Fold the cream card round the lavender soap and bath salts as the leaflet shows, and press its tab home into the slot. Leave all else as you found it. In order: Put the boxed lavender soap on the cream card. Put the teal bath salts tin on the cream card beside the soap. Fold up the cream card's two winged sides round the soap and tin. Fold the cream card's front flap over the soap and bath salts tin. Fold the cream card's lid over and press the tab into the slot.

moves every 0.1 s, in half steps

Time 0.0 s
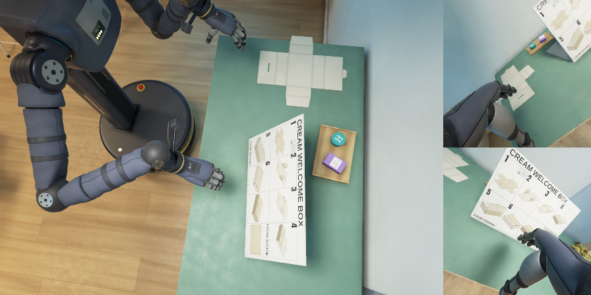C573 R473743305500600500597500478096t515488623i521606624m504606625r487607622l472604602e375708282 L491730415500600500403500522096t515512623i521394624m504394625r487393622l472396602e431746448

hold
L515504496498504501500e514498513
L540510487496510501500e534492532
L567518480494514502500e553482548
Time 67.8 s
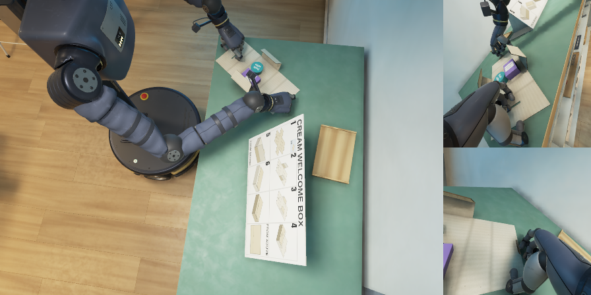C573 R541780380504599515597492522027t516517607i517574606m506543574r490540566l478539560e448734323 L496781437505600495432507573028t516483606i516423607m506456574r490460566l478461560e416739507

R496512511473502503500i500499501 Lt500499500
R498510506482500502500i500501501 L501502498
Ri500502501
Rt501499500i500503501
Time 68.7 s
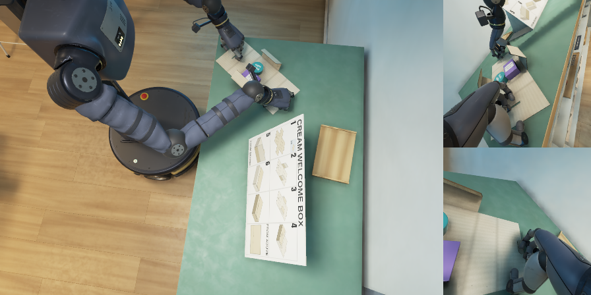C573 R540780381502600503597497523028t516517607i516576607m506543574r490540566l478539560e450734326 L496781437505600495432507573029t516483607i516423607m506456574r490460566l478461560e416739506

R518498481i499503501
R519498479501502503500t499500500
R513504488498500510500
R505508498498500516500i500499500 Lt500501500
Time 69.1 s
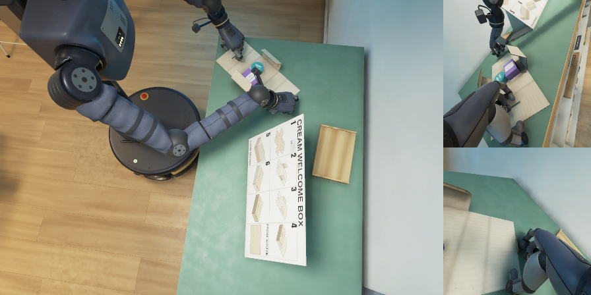C573 R543780377498600505597501523030t516516607i516579608m506543574r490540566l478539560e453731326 L496781437505600495432507573029t516483607i516423607m506456574r490460566l478461560e416739506

R497506507498500512500i500498500 L503502499497500497500
R492504510i500498500 L503502497493500495500
R491504507 L501500496493500495500
L501500496495500496500
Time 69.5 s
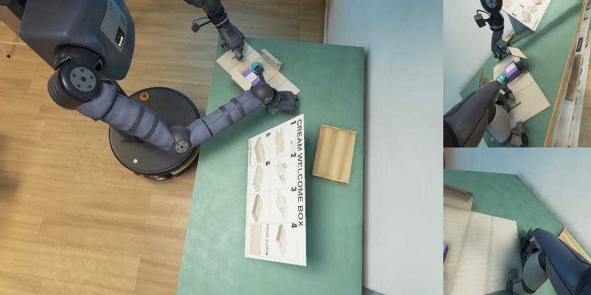C573 R542780378493600504597506522030t516516607i516579608m506543574r490540566l478539560e454730328 L496780436507599492432511573030t516484607i516423607m506456574r490460566l478461560e415739507

L503496497494500493500
Ri500498500 L503494499490500492500
Ri500497500 L500492500488500491500t501498499
L500490500490500492500
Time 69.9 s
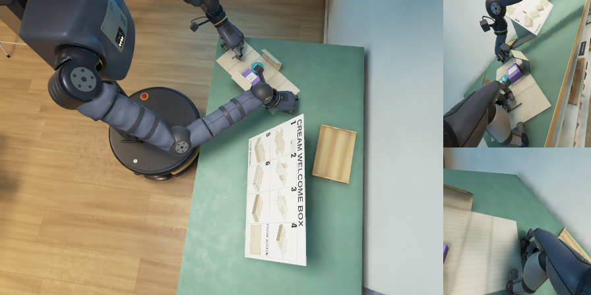C573 R542780378493600504597506522030t516516607i516578608m506543574r490540566l478539560e454731328 L497779436512598487433518572031t516485607i516423607m506456574r490460566l478461560e412738508

L501488498492500493500
L501486496492500493500t500498499
L501484496492500493500t499497499
L503480497492500493500
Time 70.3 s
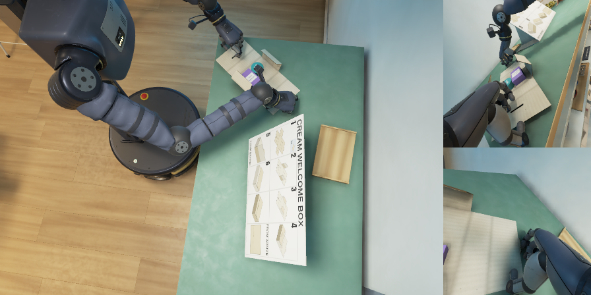C573 R542780378493600504597506522030t516516607i516578608m506543574r490540566l478539560e454730328 L497777436517597482434525571030t517484607i516423607m506456574r490460566l478461560e410737510

Ri501496500 L504478495494504493500
L505476491498508495500
L508474486501512496500
L511472483505512498500t499498499
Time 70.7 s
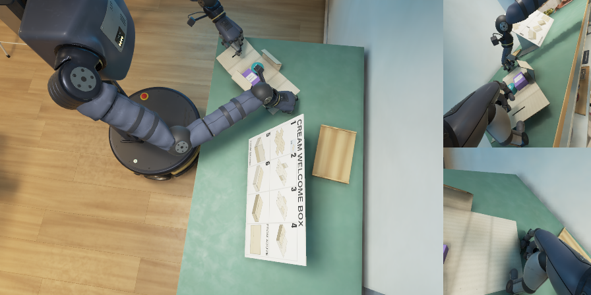C573 R542780378493600504597506522030t516516607i516578608m506543574r490540566l478539560e454730328 L497772435519596480439528574029t516484607i516423607m506456574r490460566l478461560e412735512

L515468478506514500500
Ri501495499 L518468475506514502500
L519472473503514499500
R496506505 L516478474498514495500
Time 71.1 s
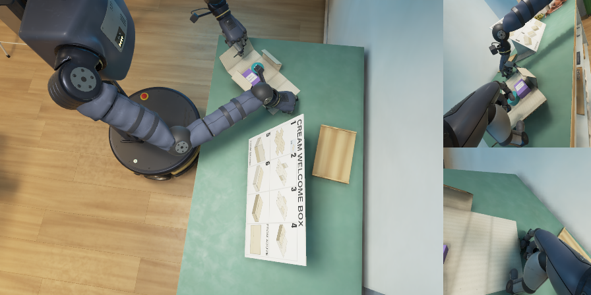C573 R542781378493600504597506522029t516516607i516578608m506543574r490540566l478539560e454730328 L500766431517597482446525580028t516483606i516423607m506456574r490460566l478461560e421735511

L512496479498514493500
L510518485501512496500
L507542488512508509500
L509552488521504519500
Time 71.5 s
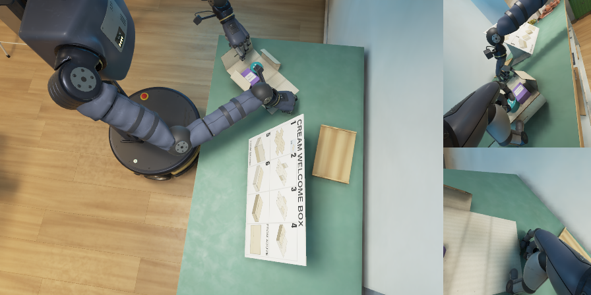C573 R542781379493600504597506522028t516516607i516575607m506543574r490540566l478539560e454731328 L502769428516597483453522585028t516482606i516423607m506456574r490460566l478461560e425735508

L515540482525500525500t500501500
Ri500499500 L519520479529500526500
L518504481529500526500
Ri500500501 L515494484529500526500
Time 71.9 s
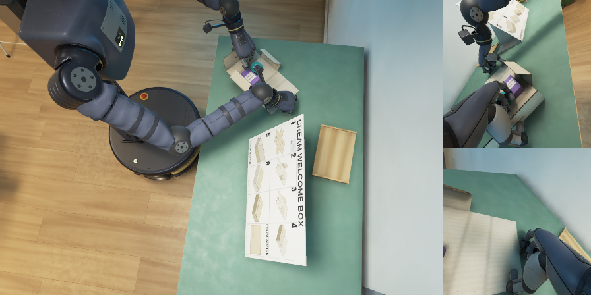C573 R542781379493600504597506522028t516516607i516575607m506543574r490540566l478539560e454731328 L505775425498600502452497588028t516483606i516423607m506456574r490460566l478461560e439736499

L514488486529500526500
L514486486529500526500
Ri500501501 L514488486526500523500t499500500
L515488484521500519500
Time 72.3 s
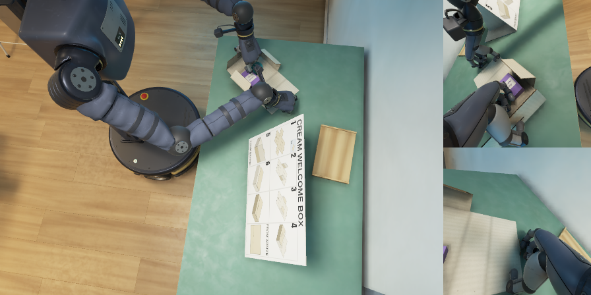C573 R542781379493600504597506522028t516516607i516575607m506543574r490540566l478539560e454731328 L507772423480595522455471584029t516483607i516423607m506456574r490460566l478461560e453732489

Ri500502501 L517484483508500507500t499500500
L519480479493500495500
L521478480486500486500
Ri500503501 L517476483483500483500
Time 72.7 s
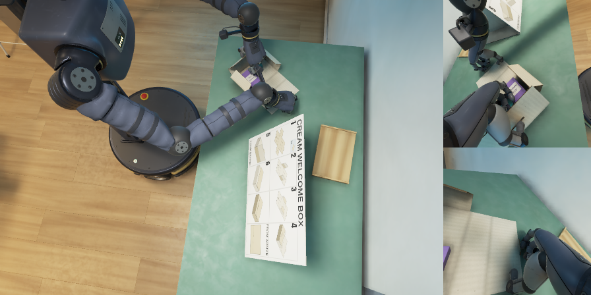C573 R542781379493600504597506522028t516516607i516576607m506543574r490540566l478539560e454731328 L510768419481596521454472585030t516484607i516423607m506456574r490460566l478461560e456731485

L499460502477500481500
L478444524474500477500
L455444549475500475500t500499499e423510582
Ri499503501 L442458561476500478500
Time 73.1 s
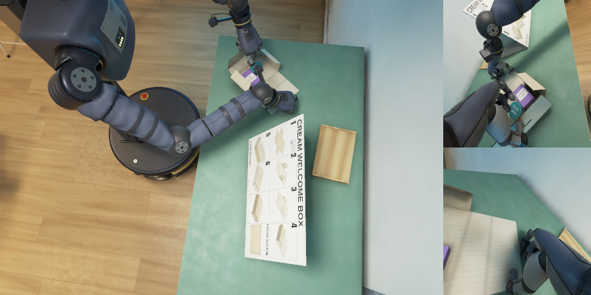C573 R542781379493600504597506522029t516516607i516576607m506543574r490540566l478539560e454731328 L507758422497600504452495587029t515484607i516423607m506456574r490460566l478461560e447733496

Ri499503501 L459478544485500488500
hold
L500502500
hold
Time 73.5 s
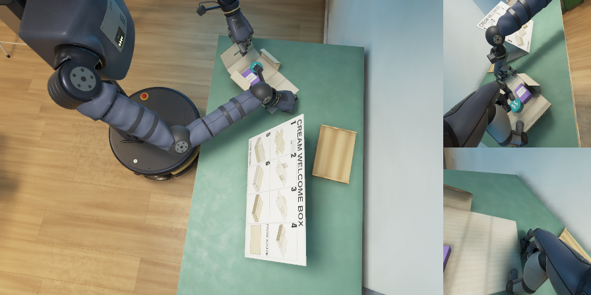C573 R542781379493600504597506523029t516516607i516577607m506543574r490540566l478539560e454731328 L502755427503600498452503587028t516483606i516423607m506456574r490460566l478461560e438733504

hold
hold
Ri499502502 L500500506i500501500
L493504536497500497500t502491500i501509500
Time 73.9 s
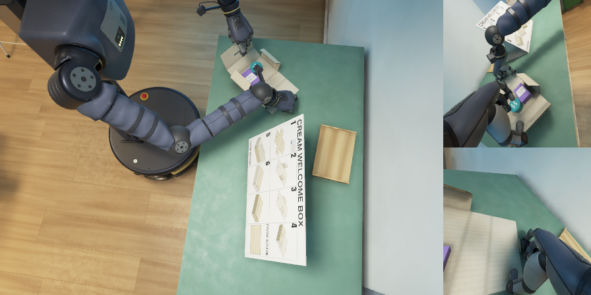C573 R542781379493600504597506523029t516516607i516578607m506543574r490540566l478539560e454731328 L502756428502600498452503588028t516483606i516423607m506456574r490460566l478461560e438732504

L482508570493502495500t502488500i501512500
L461516586492508493500i501512500
L444528579494512493500t501494500i501505500
L444548562496514494500i500503500
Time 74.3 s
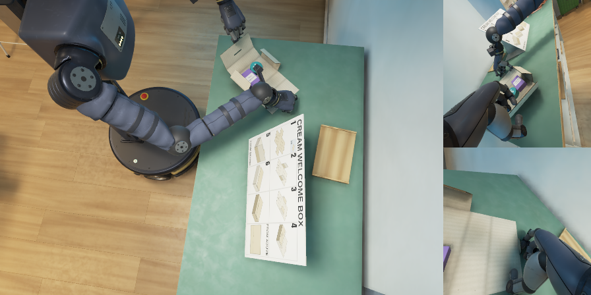C573 R542780379493600504597506523029t516516607i516577608m506543574r490540566l478539560e454731328 L494759443507600493456509589010t517471607i518435608m506456574r490460566l478461560e423726519

L459564546497512497500t500501500i500500501
L479570526497508497500t499501498i501507498m500500499r500500499l501500499
L498568506497502497500t500501500i500501500m500500501r501500500l501500500
L517552479494492498500t500495499i501505498m500500499r500500499e491540467
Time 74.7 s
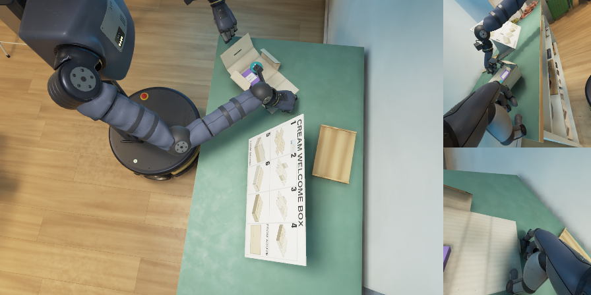C573 R542780379493600504597506523029t516516607i516577608m506543574r490540566l478539560e454731328 L489773449510599490462513592008t517471606i518439607m506456573r490460565l479461559e413725522

Ri500502501 L532534461493482497500t501488496i501509496m500500497r500500497l500500498
L540516451489476496500t500499500i500498500m500500501r500500501l500500501
L543500450486472492500i499495502m500500502l500500501
L540480451479476488500r500500502
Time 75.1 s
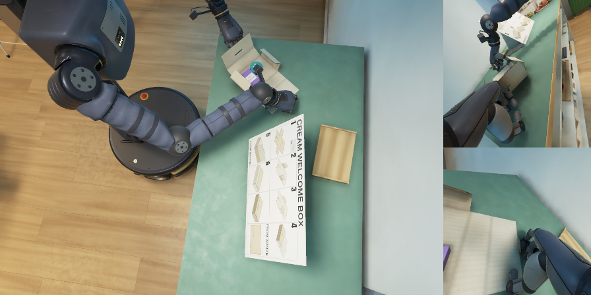C573 R542781379493600504597506523029t516516607i516577608m506543574r490540566l478539560e454730328 L497777440515598484448522583004t518467605i518439607m506456574r490460566l479461560e413735512

L537464454477480487500
L535458460488480498500
L531460463503480510500i500499501
L530466467510486512500
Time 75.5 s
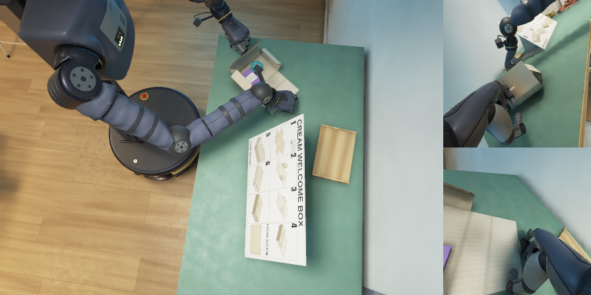C573 R542781379493600504597506522029t516516607i516578608m506543574r490540566l478539560e454730328 L504769431520596478437529572007t517469606i518438608m506456574r490460566l479461560e416741503

L526476471511494511500
L522490476503498503500i499498500
L519504479495500496500
Ri499502501 L512514485489500489500
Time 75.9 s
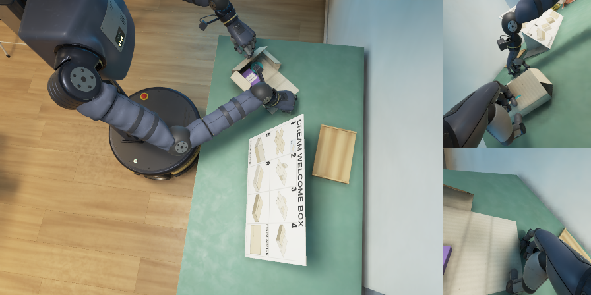C573 R542781379493600504597506522029t516516607i516578608m506543574r490540566l478539560e454730328 L509766426517597481435526571007t517469606i518438607m506456574r490460566l479461560e423743498

L508520490482500485500
L504524495476502478500i499497501
L501520496473502475500
Ri499500501 L501516496473500475500i499497501
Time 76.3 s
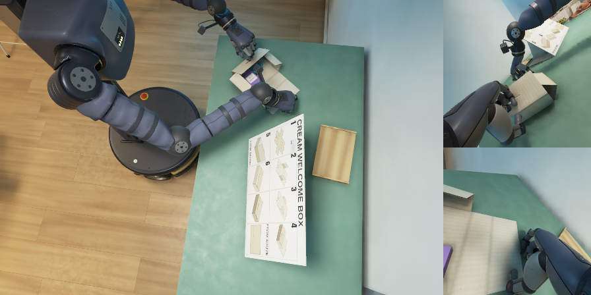C573 R542780379493600504597506522029t516516607i516578608m506543574r490540566l478539560e454730328 L510769424531589466441546566007t517469606i518438607m506456574r490460566l479461560e416743500

L505514493473500475500i499497502e484492520
L509516493474500477500e491498507
L512518490477498481500e483520472
L514522491481498482500i499497503e469538435
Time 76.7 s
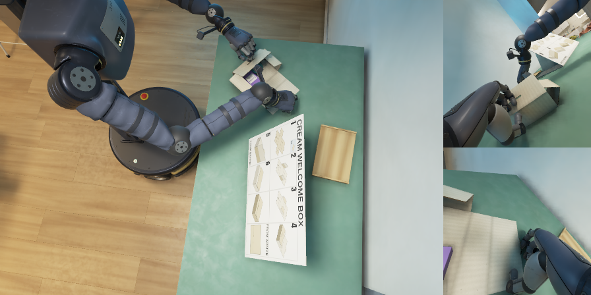C573 R542780379493600504597506522029t516516607i516578608m506543574r490540566l478539560e454731328 L512770421545574450450567555008t517469606i518437607m506456574r490460566l479461560e413744500

L514524491483498483500e466544416
Ri500499500 L510518495487498489500
Li500502501
hold
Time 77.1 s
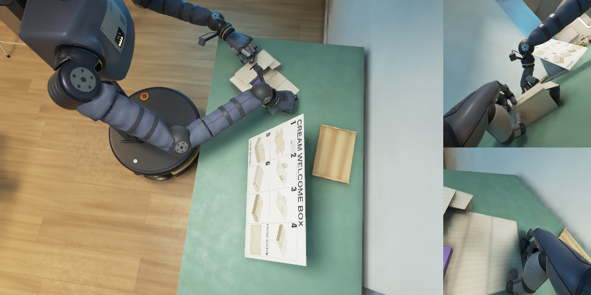C573 R542781379493600504597506522029t516516607i516578608m506543574r490540566l478539560e454731328 L514772420551565444456576548009t517469606i517434609m506456574r490460566l479461560e408750488

Li500503501
Ri500499500
Li500504500
Ri500498500
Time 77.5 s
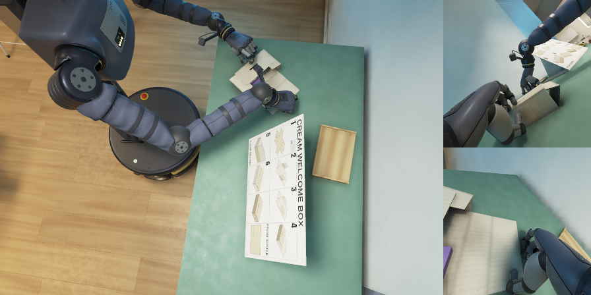C573 R542781379493600504597506522029t516516607i516578607m506543574r490540566l478539560e454731328 L514772420551565444456576548009t518469606i517435609m506456574r490460566l479461560e408750488

hold
R505502498i500498501 Li501504499
R513500494500500500500
R527498502501500498500 Li501505498
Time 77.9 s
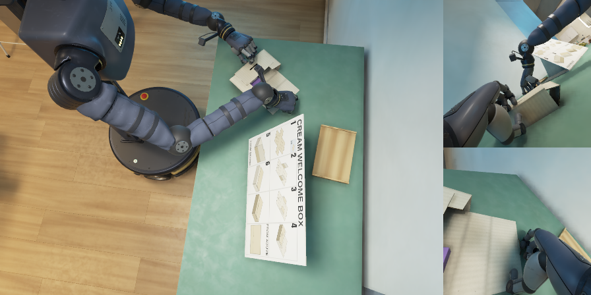C573 R543781378493600504597506522028t516516607i516576607m506543574r490540566l478539560e455730328 L514772420551565444456576548008t518469606i518435609m506456574r490460566l479461560e408750488

R544500524
R541502537i500501500
R519504529i500501500 Li500505498
R499504515502500501500i500502500 Li500504499
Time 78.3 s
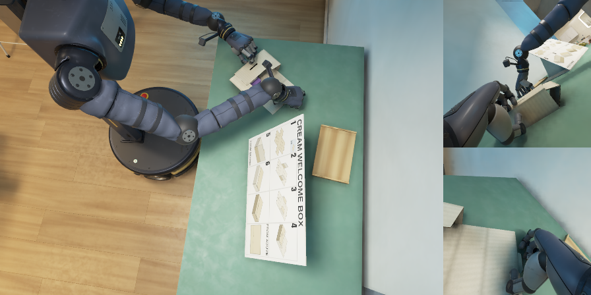C573 R550781384494600504597505523028t516516607i516576607m506543574r490540566l478539560e460727336 L514772420551565444456576548008t517469606i518436608m506456574r490460566l479461560e408750488

R492504510507500505500 Lt500498499m500500499r500500499l500500499
R492502510508500507500i500502500 Lt501497499i501505498m500500497r500500497l500500497
hold
R497500503503498503500 Lm500500497r500500497l501500497
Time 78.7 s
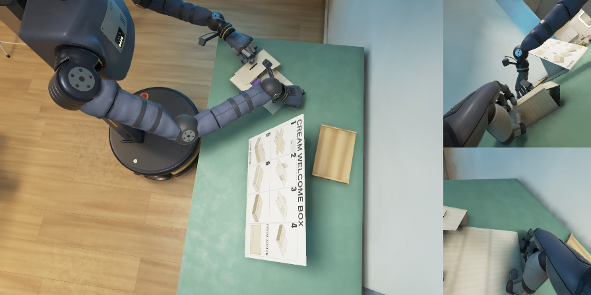C573 R548781385491599508597507522030t516516607i516578607m506543574r490540566l478539560e460727336 L514772420551565444456576548008t518469606i518436608m506456572r490460564l478461557e408750488

R499498502506498507500 Lt500497499m500500497r500500497l501499498
R499496502509500510500i500499501 Lm500500497l500499498
R501494503510500508500i500498501 Lm500500497r500499498l500499498
R501492503508500507500i500497500
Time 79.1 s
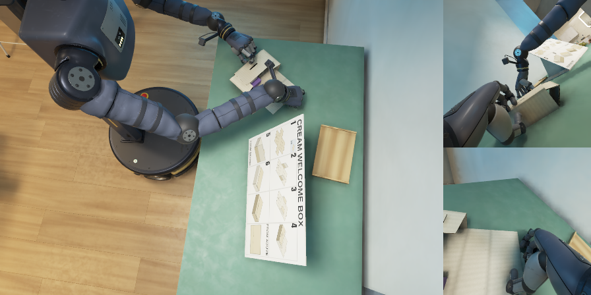C573 R548780385486598514597511523030t516516607i516580608m506543574r490540566l478539560e461726336 L514772420551565444456576548007t518468605i518435608m507456568r490460561l479460555e408750488

R499490502506500507500
R499488502506498507500
R499486504508498507500i501496499
R496482505506500507500
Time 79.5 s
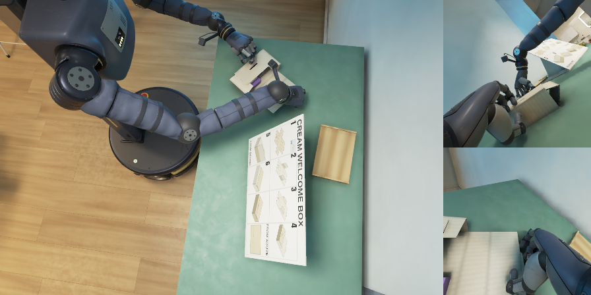C573 R548777385481596519596515524030t516516607i516580608m506543574r490540566l478539560e462724336 L514772420551565444456576548007t518468605i518435608m507456567r490459560l479459554e408750488

R495480507505500504500i501495499
R492478510505498504500
R489476513i501494499 Lt500498500
R485472516498498499500
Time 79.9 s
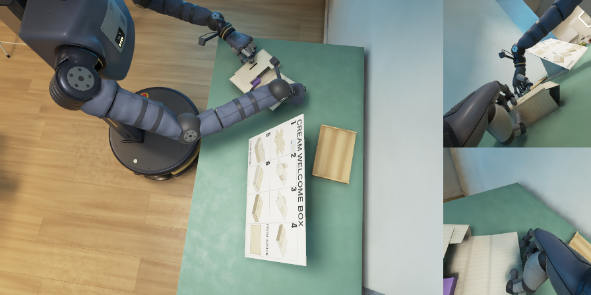C573 R547772386479595522596516524030t516516607i516579608m506543574r490540566l478539560e462724335 L514772420551565444456576548008t518468605i518436607m507456567r490459560l479459554e408750488

R479472522490498492500i501494498e492504486
R474474529482498485500i501494498
R471478532477498481500
R469484531476498480500i501495500
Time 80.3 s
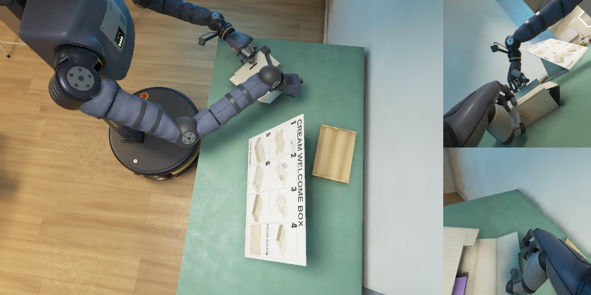C573 R543766391489599511597508523029t516516607i516577606m506543574r490540566l478539560e460725333 L514772420551565444456576548007t518468605i518436607m507456567r490459560l479459554e408750488

R470486529473500481500
R471488532472500485500
R470490533470498488500i500498500
R472492534467498491500i500500501
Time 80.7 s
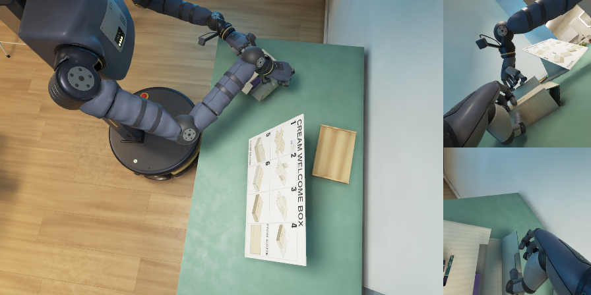C573 R537763397501600491597501523027t516516607i517574607m506543574r490540566l478539560e460726336 L514772420551565444456576548007t518468605i518436607m507456567r490459560l479459554e408750488

R473498532466498493500
R474500533468500494500i500501501
R476504529471500493500i500501500
R482506523476500495500i500502500
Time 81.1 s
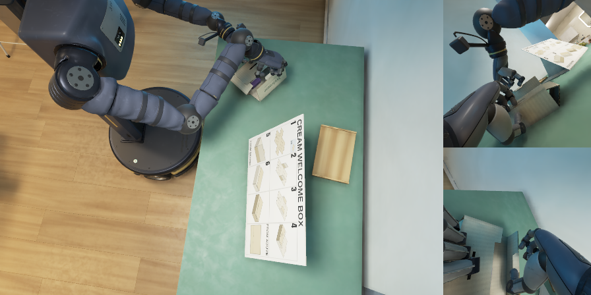C573 R532762402506595468597501522028t516516607i516575608m506543574r490540566l478539560e462725345 L514772420551565444456576548007t518468605i518436607m507456567r490459560l479459554e408750488

R491506512
R499502504
R500500500500498500500
hold
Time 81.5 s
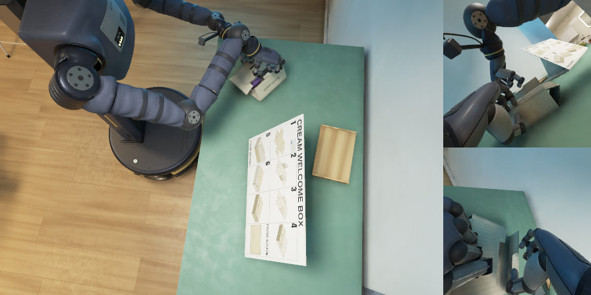C573 R531763404507593463597502523029t516516607i516577608m506543574r490540566l478539560e462725347 L514772420551565444456576548007t518468605i518436607m507456567r490459560l479459554e408750488

R502502501i500500499
R505500491501494503500
R513496477505482510500
R524490460509472514500
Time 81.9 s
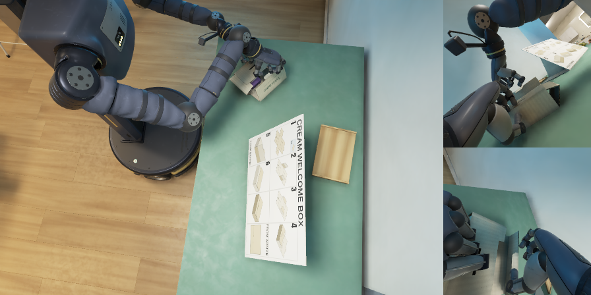C573 R532762402506593465596504528029t516516607i516578607m506543574r490540566l478539560e462725344 L514772420551565444456576548007t518468605i518436607m507456567r490459560l479459554e408750488

R530486449512468513500
R536488445511468511500e506480434
R539496442510466508500i500500501 Lr499499499
R540508440509466505500
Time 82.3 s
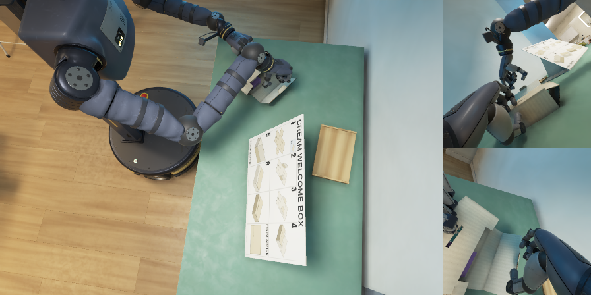C573 R539760391506596473585509551029t516516607i516577607m506543574r490540566l478539560e463721331 L514772420551565444456576548007t518468605i518436607m507456567r490459560l479459554e408750488

R537520443510468502500
R529536453513472505500
R517552468520478510500
R498560489525486514500
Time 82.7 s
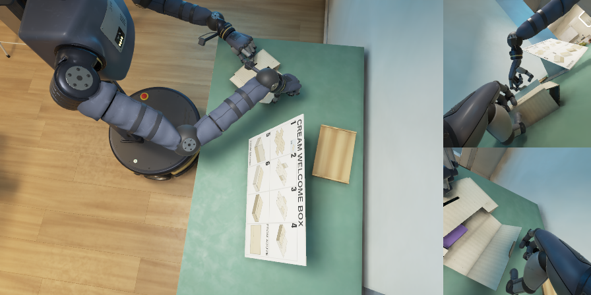C573 R544767382506599484573506568029t516516607i516577608m506543574r490540566l478539560e462720324 L514772420551565444456576548007t518468605i518436607m507456567r490458560l479459554e408750488

R476562512526496516500 Lm500500499
R463556529525504518500
R461546534520506516500 Lr500500499l500500499
R464532533512504513500
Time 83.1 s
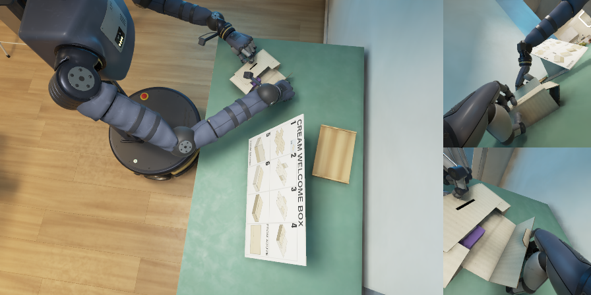C573 R538779387494600502572503569029t516516607i516577608m506543574r490540566l478539560e458726326 L514772420551565444456576548007t518468605i518436607m507456567r490458559l478459554e408750488

R472516528503502508500
R482504519499502504500
hold
R495502507t502500500
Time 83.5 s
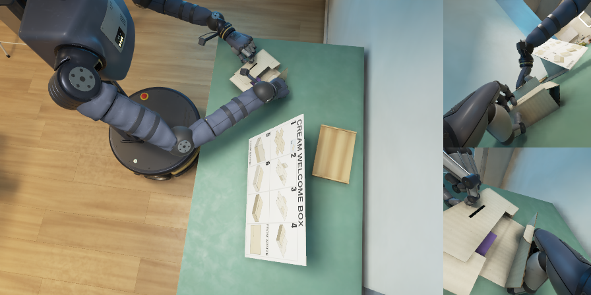C573 R534780390491600503573505568029t514517607i516577608m506543574r490540566l478539560e456728326 L514772420551565444456576548007t518468605i518436607m507456566r490458559l478459553e408750488

Rt503500500
Ri500500499
R495496507497500507500t504500500
R493482512495504519500
R491472518490512526500t505499500
